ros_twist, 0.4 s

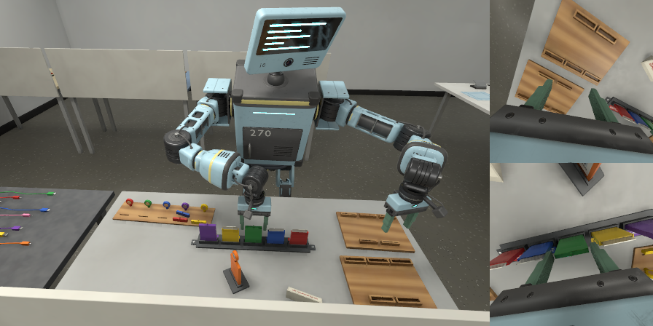R 495 -60 105, 2 0 -100, 2 -100 0, 70. L 542 394 195, 0 0 -100, 29 -96 0, 70. Base. Camera 1160 -49 816, -83 -6 -55, -7 100 1

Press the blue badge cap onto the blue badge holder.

right_twist: {linear: {x: -0.035, y: -0.084, z: 0.074}, angular: {x: 0.00, y: -0.01, z: -0.08}}
right_gripper: {position: 0.070}
left_twist: {linear: {x: 0.000, y: 0.000, z: 0.000}, angular: {x: 0.00, y: 0.00, z: 0.00}}
left_gripper: {position: 0.070}
cmd_vel: {linear: {x: 0.000, y: 0.000}, angular: {z: 0.000}}
